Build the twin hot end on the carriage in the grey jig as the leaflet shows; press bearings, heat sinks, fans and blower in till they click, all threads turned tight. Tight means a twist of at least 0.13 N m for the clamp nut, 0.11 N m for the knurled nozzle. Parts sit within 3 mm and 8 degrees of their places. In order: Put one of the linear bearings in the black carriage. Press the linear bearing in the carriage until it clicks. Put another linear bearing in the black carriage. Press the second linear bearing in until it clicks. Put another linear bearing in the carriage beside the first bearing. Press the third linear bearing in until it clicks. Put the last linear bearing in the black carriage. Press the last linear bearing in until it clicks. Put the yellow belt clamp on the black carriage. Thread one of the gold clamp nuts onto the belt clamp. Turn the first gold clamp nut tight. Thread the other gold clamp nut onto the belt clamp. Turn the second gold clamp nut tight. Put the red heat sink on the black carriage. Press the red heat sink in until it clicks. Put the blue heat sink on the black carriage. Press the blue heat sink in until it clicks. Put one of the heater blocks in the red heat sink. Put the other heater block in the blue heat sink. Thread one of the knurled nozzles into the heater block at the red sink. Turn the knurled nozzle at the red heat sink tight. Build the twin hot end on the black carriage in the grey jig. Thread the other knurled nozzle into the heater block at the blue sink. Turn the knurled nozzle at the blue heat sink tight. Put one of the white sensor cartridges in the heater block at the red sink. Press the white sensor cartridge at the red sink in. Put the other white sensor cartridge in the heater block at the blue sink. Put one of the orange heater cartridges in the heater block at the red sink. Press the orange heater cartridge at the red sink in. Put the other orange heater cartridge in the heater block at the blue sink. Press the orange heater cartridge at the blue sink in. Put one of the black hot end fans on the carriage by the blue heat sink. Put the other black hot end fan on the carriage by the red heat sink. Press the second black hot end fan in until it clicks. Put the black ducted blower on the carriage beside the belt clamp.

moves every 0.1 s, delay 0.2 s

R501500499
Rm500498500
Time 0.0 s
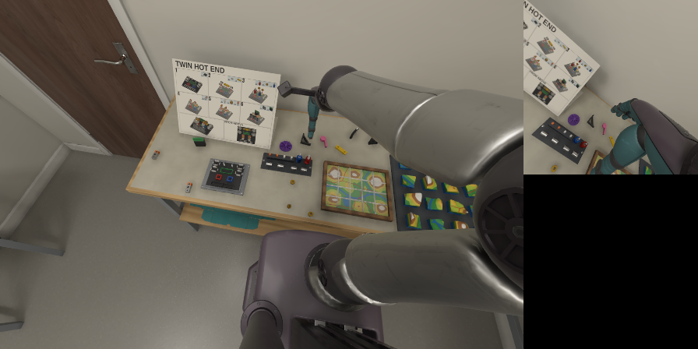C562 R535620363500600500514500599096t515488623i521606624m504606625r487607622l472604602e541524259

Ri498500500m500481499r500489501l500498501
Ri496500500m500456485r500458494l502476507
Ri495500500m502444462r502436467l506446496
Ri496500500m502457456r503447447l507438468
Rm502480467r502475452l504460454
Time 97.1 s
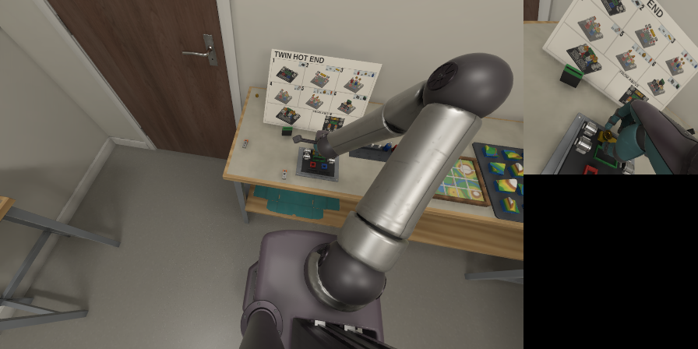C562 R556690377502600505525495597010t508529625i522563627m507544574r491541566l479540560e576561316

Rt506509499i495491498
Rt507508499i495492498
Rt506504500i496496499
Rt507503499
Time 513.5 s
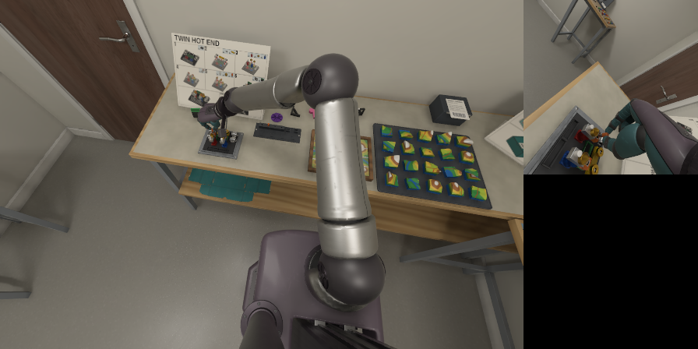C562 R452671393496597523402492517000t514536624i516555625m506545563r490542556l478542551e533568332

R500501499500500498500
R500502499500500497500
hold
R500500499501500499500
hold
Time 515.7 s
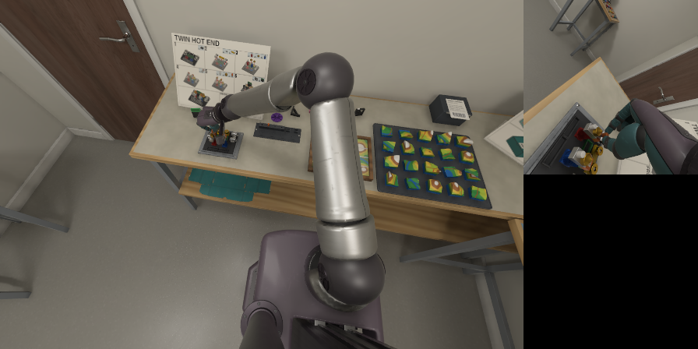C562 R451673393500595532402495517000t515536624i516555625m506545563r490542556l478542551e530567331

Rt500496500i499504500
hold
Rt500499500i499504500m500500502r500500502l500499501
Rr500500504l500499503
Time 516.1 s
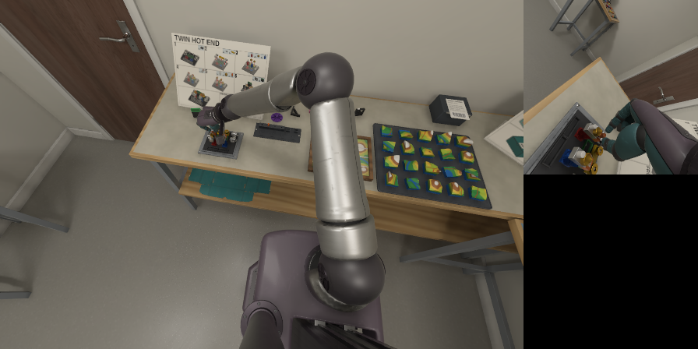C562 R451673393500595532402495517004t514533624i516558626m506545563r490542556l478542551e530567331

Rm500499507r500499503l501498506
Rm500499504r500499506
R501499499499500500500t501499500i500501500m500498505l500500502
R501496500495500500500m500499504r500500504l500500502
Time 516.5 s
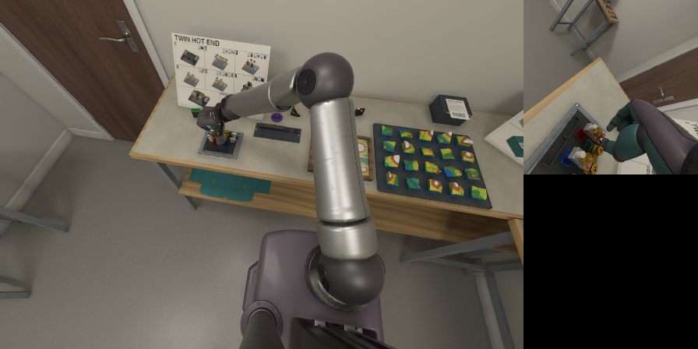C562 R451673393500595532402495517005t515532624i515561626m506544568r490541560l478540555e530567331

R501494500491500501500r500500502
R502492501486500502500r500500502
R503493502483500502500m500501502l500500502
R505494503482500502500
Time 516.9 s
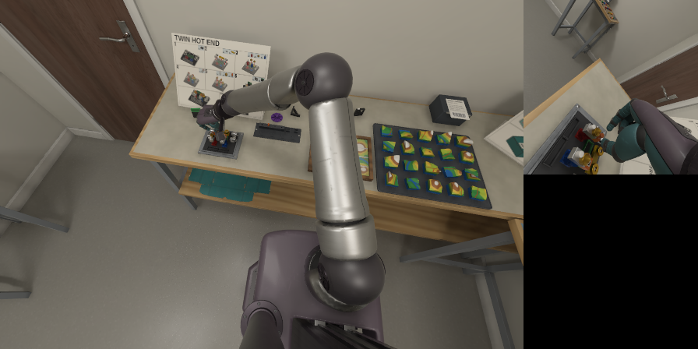C562 R451672393500597525402495518006t515531624i515562626m506543572r490541564l478539557e529567331

R505495502483500502500r500500501
R504496501488500502500l501500501
hold
hold
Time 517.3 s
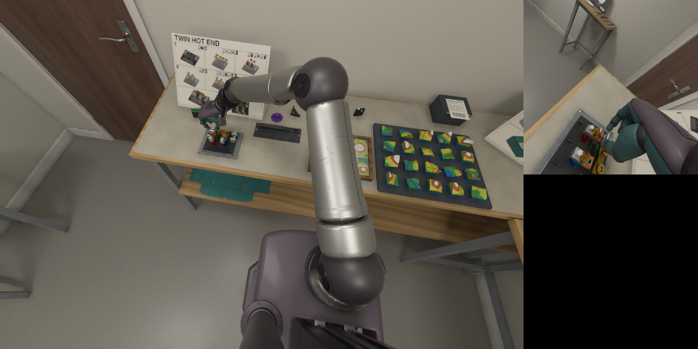C562 R453670393497600504402497518006t515531624i515562626m506543574r490540566l478539559e529570333

hold
hold
Rt500505500i501495500
hold
Ri500495500
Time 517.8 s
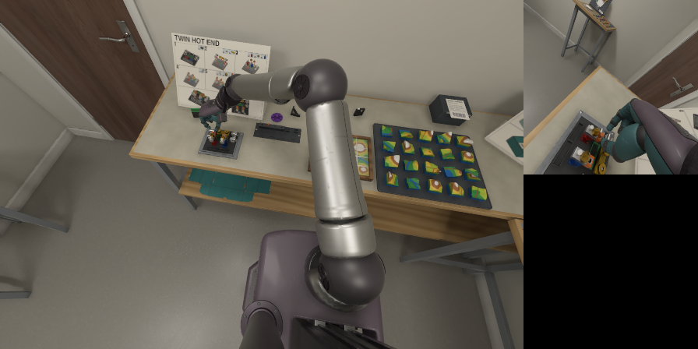C562 R453670393497600501402497519006t515532624i516562626m506544574r490540566l479539560e529571333

Rt499504500i500495500
Rt499504500i500495500
Rt500504500i501494500
Rt500504500
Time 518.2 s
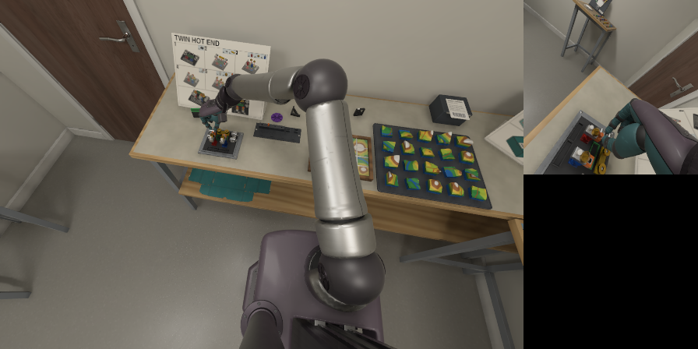C562 R453670393497600501402497519000t515537624i516556626m506544574r490540566l479539560e529571333

Rt500502500
Rt501505498i501493498m500500499r500500499l500500499
Rt501510496i502489496m500500497r500500497l500500497
Rt501509497i502490497
R501501499t500505499i500495498m500500497r500500497
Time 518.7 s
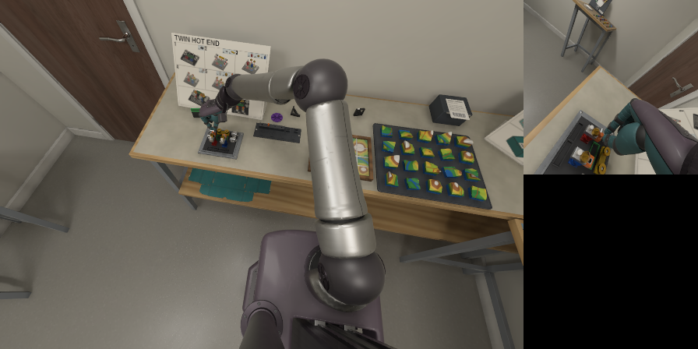C562 R453670393497600501402497519000t515540625i517552626m506544574r490540566l479539560e529571333

R501504499m500500497r500500497l500500498
R501506498t500504499i500496499m500500497l500501498
R501506498r499501498
R501506498
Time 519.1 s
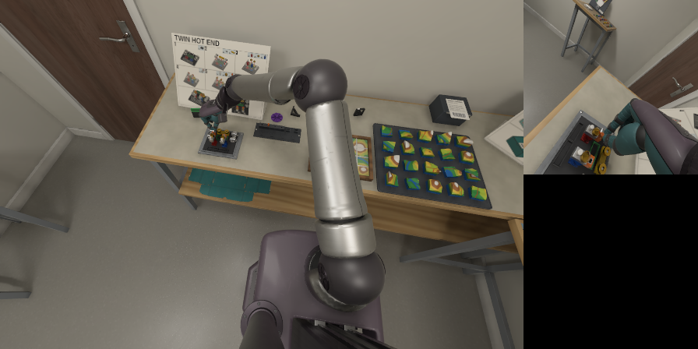C562 R453671393497600501402497519000t515540624i517551625m506544570r490540562l479539556e529572334

R501506498
R501506498
R501507498
R502508498
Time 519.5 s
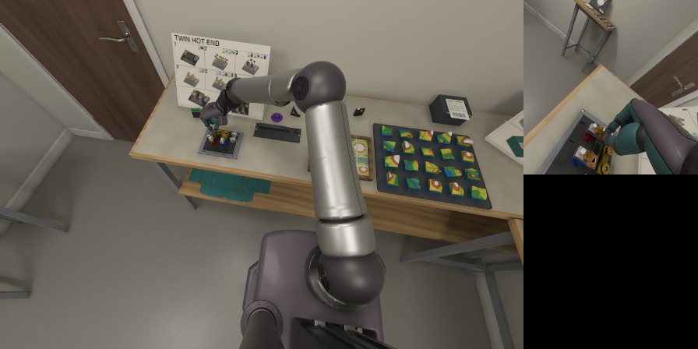C562 R453673393497600501402496519000t515540624i517552626m506544568r490541561l478540555e529573334

R502510498
Rt501504498
Rt501504498i501497499
R503510497499500499500t501508497i501493498
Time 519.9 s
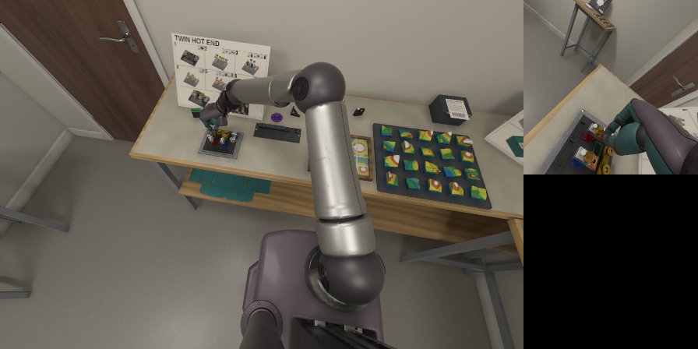C562 R452674393496600502402496519000t514540625i517551625m506544568r490541561l478540555e529574335

Rt501512496i502490496m500501498r500501498l500500499
Ri502490496m500500497r500501497l500501498
R503509497t502513496i502490496m500500497
R503506497m500500497r500501497l501501498
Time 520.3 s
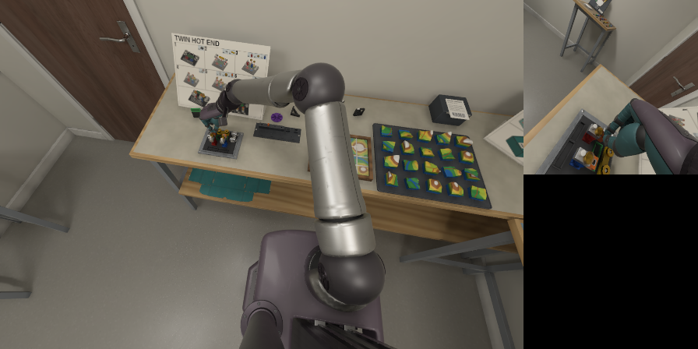C562 R452674394496600501402496519000t514539624i517549625m506544568r490541560l478541555e529574335

R503503497m500501498l500500498
R502501497
R502499497m500501499l500500499
R501496498
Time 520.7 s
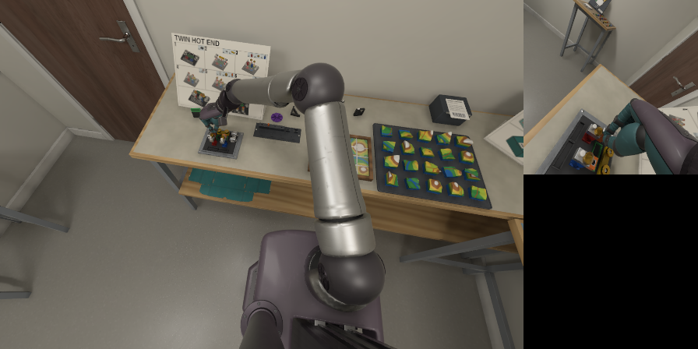C562 R452674394496600501402496519000t514539624i518548625m507544564r490542557l478542552e529574335

R501495499
R501495499
Rt501509498i499497499m500499502r500500501l501500501
Ri499498499m500499504r500499503l501499503
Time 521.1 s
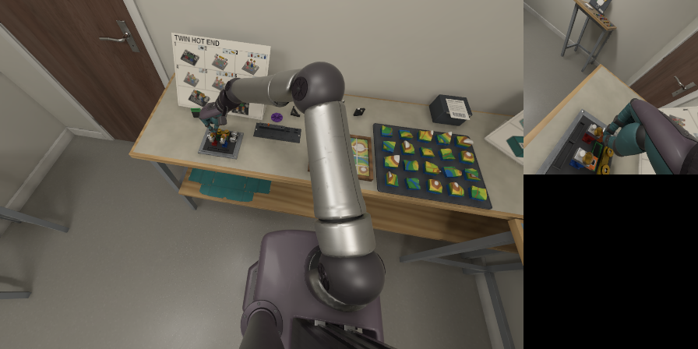C562 R452673393497600501402497519000t514539625i519548624m506545563r490543556l478542551e529573334

Rt501508498m500499505r500499504l501498504
Rt501505499i499500500m500499506r500499505l500498504
Rt501504499i500501500m500499505r500499505l500499504
Rm500500505r500499504l500499504
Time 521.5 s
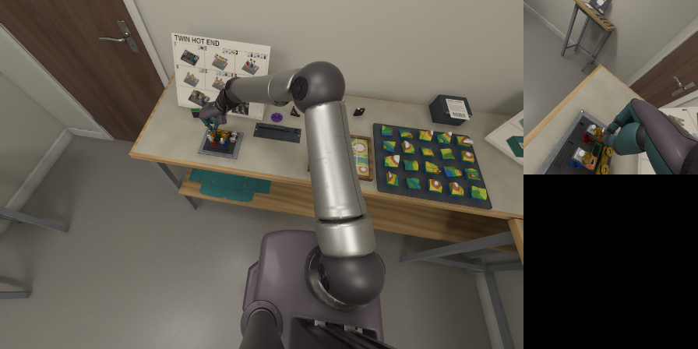C562 R452673393497600501402497519000t514539625i517549625m506544566r490542559l479541554e529573334

Rt501507499i500497499m500500502l501500502
Rt501504499i501500500m500500501
Rt501503499i500501500m500500501r500500501l500500501
Rl500500501
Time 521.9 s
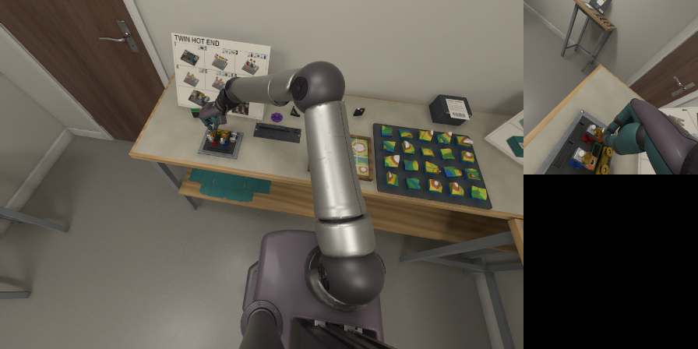C562 R452673393497600501402497519000t514539625i517550625m506543572r490540564l479539558e529573334

Rm500500502r500500501
Rr500500501
hold
hold
hold
hold
Rt501503499
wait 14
Ri500502500
hold
hold
hold
hold
hold
hold
R503489500501500500500
R507480501502500500500t501501499i500504501
R521478506504500500500t500496499i499509501
R536484510505500500500t500491500i498514501
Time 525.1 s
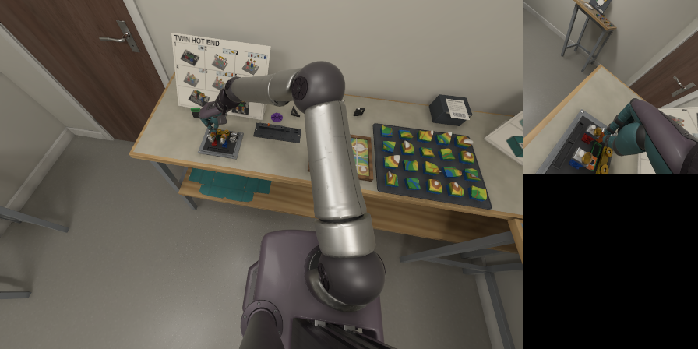C562 R452672393497600501402497519000t514539625i517550625m506543574r490540566l479539559e529572334

R549494515507500499500t500491500i498514501
R554501517507499499500i499509499e532496501
R555506518508499499500
R555508518508499499500t501500500
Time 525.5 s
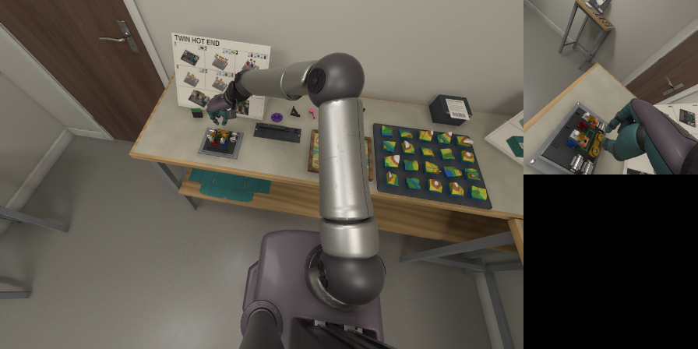C562 R463666397497600507402496519005t514532625i516560627m506543574r490540566l479539559e537567332

R556509518508500499500i499500500
R556509518508500499500
R556510518508500499500
R555513517508499499500
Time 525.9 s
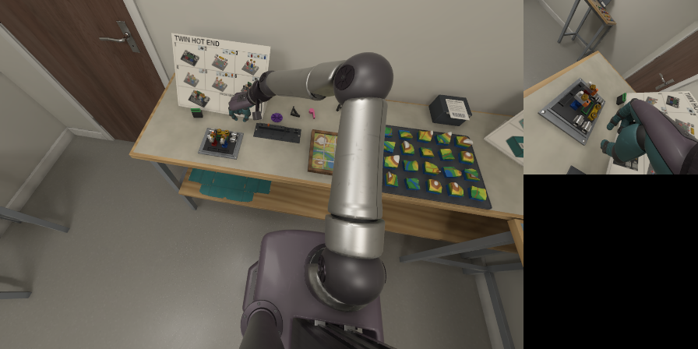C562 R483669404498599517402495517009t515530624i516564626m507543574r490540566l479539559e550568333

R550518515508499500500
R542523513507500500500
R528526508505500500500t500501500
R514524504504500499500
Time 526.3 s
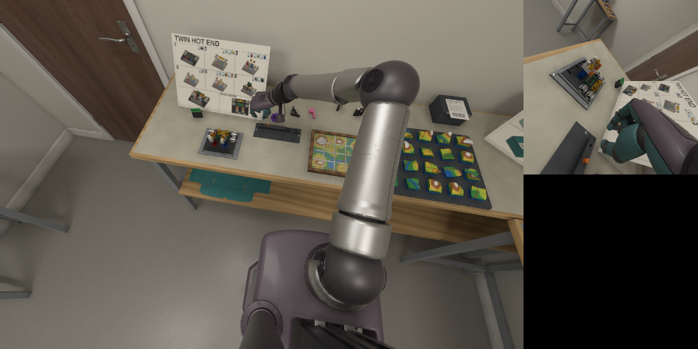C562 R502674411499596526401495516009t515530624i515564626m507543574r490540566l479539559e563573333

R505516500
R502507499
R501501499
hold
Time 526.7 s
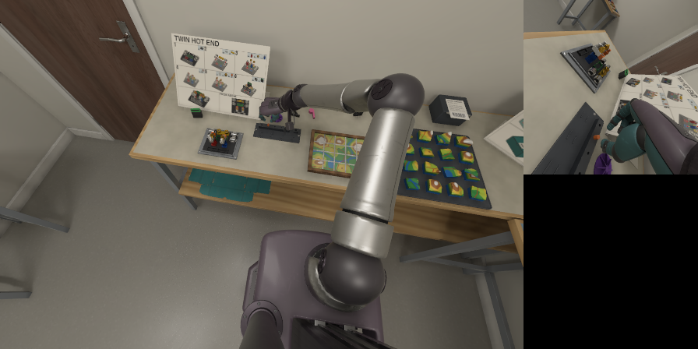C562 R509683414500595531401494516008t515531624i515564626m507543574r490540566l479539559e569580335

hold
R501505499500500501500
R501510499
R501513499
R501512499
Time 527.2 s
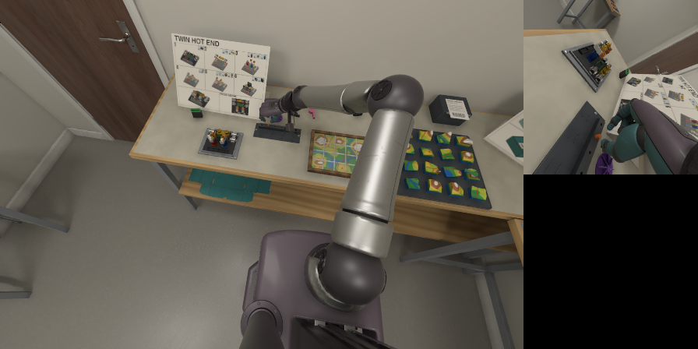C562 R509683414500595532401494516008t515531624i515564626m507543574r490540566l479539559e570581335

hold
hold
hold
hold
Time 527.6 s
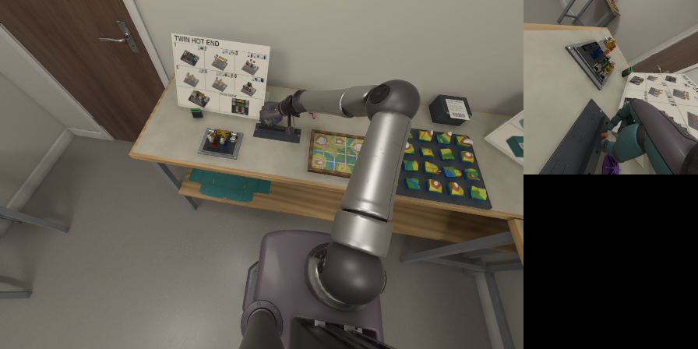C562 R509688414499595531401494516008t515531624i515564626m507543574r490540566l479539559e571584336

Rt500505500i501494500
hold
Rt500505500i501494500
Rt500505500i501494500
Rt500504500i501494500
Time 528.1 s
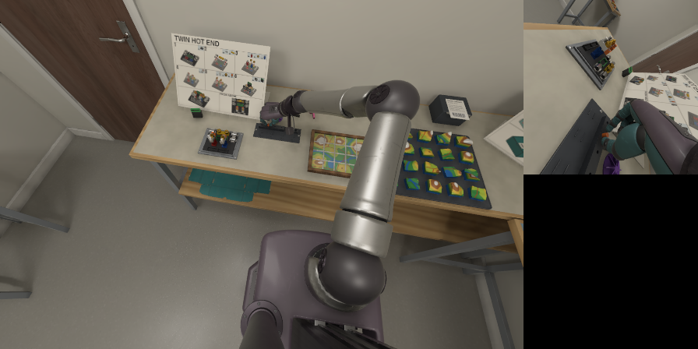C562 R509688414499595531401494516002t515535624i516559626m507543574r490540566l479539559e571585336

Rt500501500
Rt500505498i500494497m500500499
Rt501509497i501490496m500500497r500500497l500500498
Rt502513495i502489495l501500497
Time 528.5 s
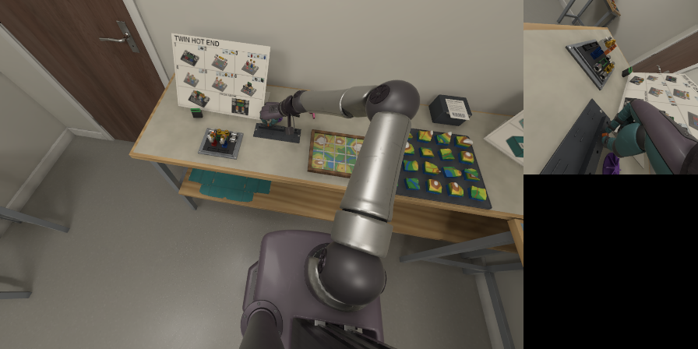C562 R509688414499595531401494516000t515536625i516556627m506543574r490540566l479539559e571584336

Rm500500497r500500497
Rt501513496i502488496m500500497r500500497l501501497
Rm500500497r500500497
Rm500500497l500500498
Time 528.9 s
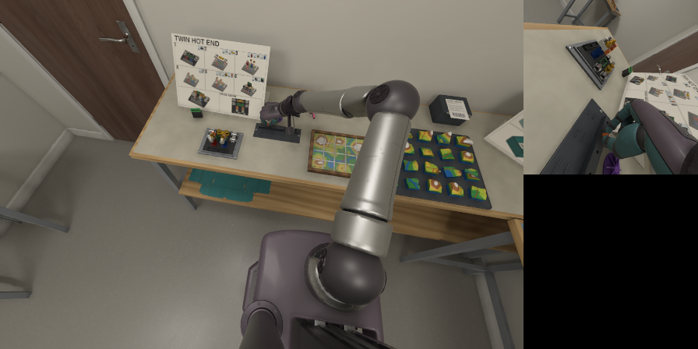C562 R509688414499595531401494516000t515537624i517556626m507543571r490540563l479539556e571585336

Rt502512496i502487495m500500497r500500497l500500498
hold
Rm500500497r500501497l500501498
R500497499
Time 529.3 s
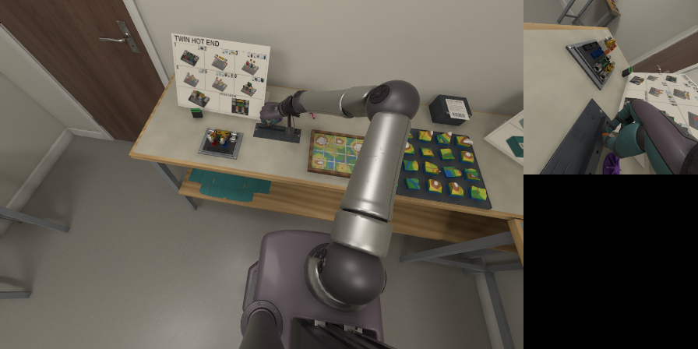C562 R509688414499595531401494516000t514537624i516555626m507544567r490540559l479540554e571585336

R500492499
R500487499m500501498r499501499l500501499
R501483499
R499479498e493484496
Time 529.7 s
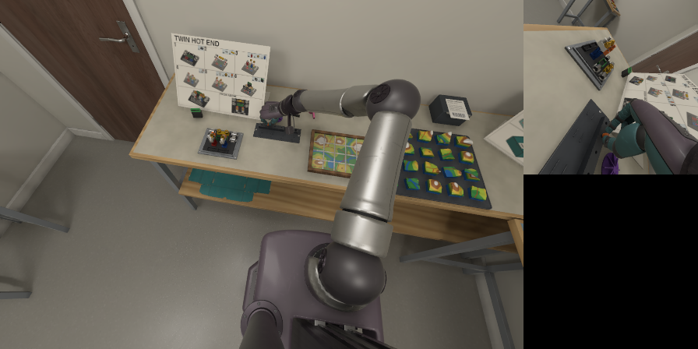C562 R509687414499595532401494516000t515537624i516555626m507544565r490541557l478541552e571584336

R496475497499500500500t503512496m500501499r500501499
R486473492
R474472485498500501500
R461474479498500501500
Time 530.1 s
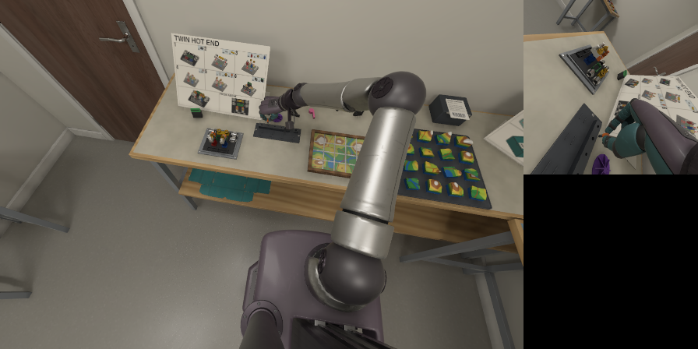C562 R508680413499595531401494516000t515537624i516555626m507545563r490542556l478542551e569578334

R453477475497500502500
R449481474
R448483473497500501500
R448484472497500501500
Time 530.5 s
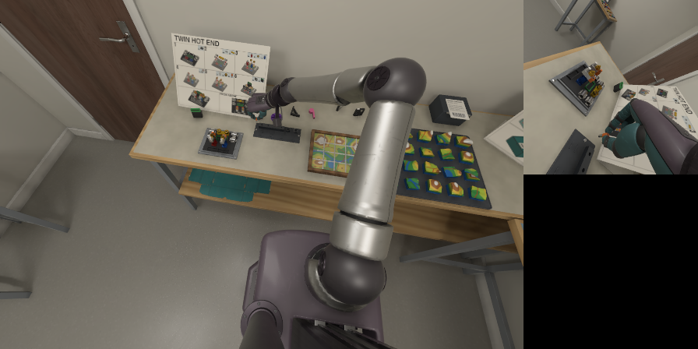C562 R494670406498596528402493516000t515537624i516555626m507546563r490542556l478542551e562569332

R448485472497501502500
R450491474
R454501476498500502500
R465511481498500501500
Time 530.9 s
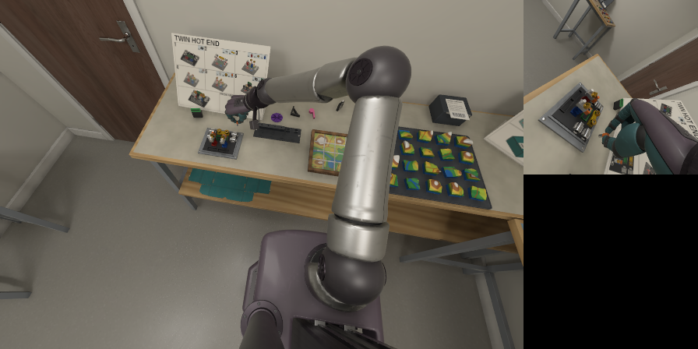C562 R475665397496597525402492517000t515537624i516555626m507546563r490542556l478542551e552563330

R480518488
R493517495
hold
R501503499
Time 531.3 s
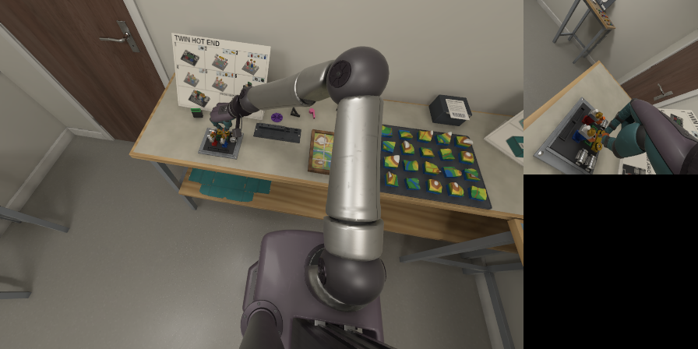C562 R464668391496597523402492517000t515537624i516555626m507546563r490542556l478542551e543564330

hold
hold
R500501499500500501500
R500502499
hold
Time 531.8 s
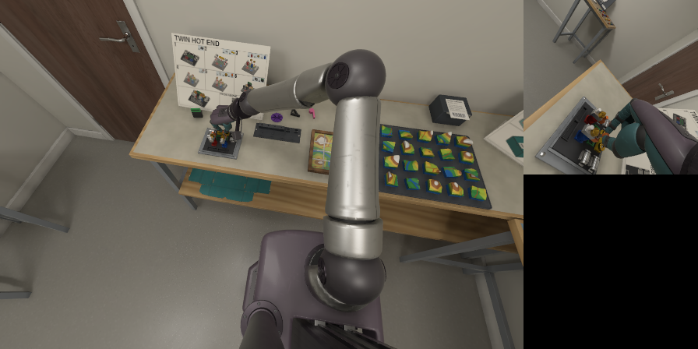C562 R463671391495597523402491517000t515537624i516555626m507546563r490542556l478542551e543566332

hold
hold
R501500498
R501501498
R501502499
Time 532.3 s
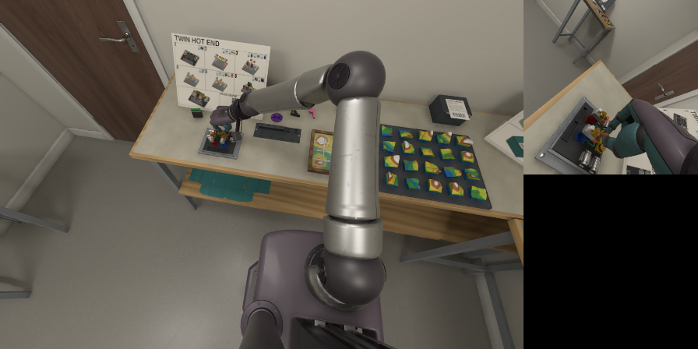C562 R463672391495597523402491517000t515537624i516555626m507546563r490542556l478542551e544567332

R501502499
R500501497505500500500
R500501495509500499500
R500500495508500499500
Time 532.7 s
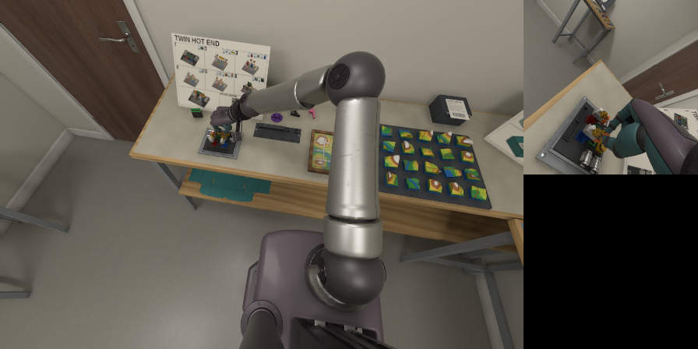C562 R463673391495597523402491517000t515537624i516555626m507546563r490542556l478542551e544567333

hold
hold
R501500499
hold
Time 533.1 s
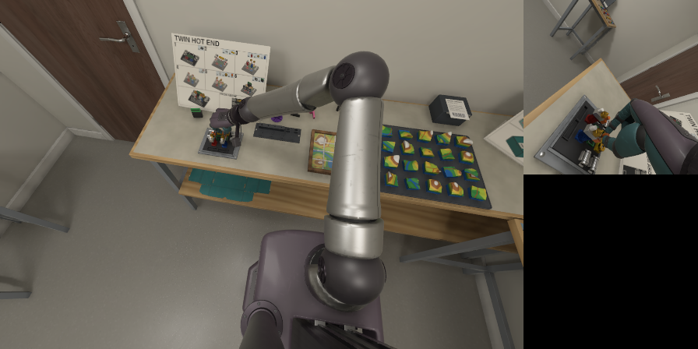C562 R463673390496595530402490517000t515537624i516555626m507546563r490542556l478542551e546567333

hold
hold
R501501499
hold
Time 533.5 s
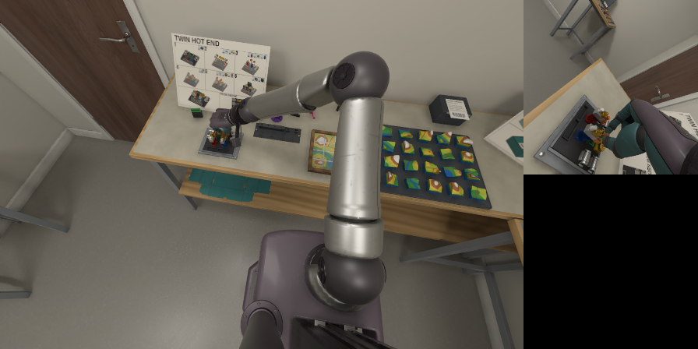C562 R463673390496595531402490516000t515537624i516555626m507546563r490542556l478542551e546567333

hold
R501499499
R501497499
hold
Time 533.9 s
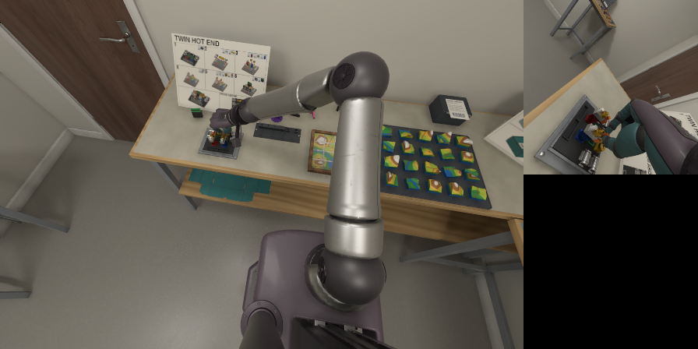C562 R463673390496595531402490516000t515537624i516555626m507546563r490542556l478542551e546567333

hold
hold
hold
Rt501509497i501491497
